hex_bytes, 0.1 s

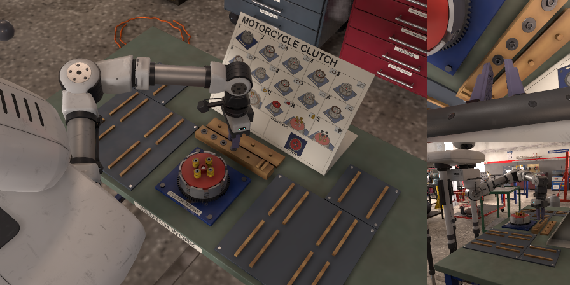R 59 971 844, 0 100 0, -25 0 97, 20. Base. Camera 1026, 0 76 65, 100 0 0

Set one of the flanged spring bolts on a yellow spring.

8037F8836800800800D1D800800800
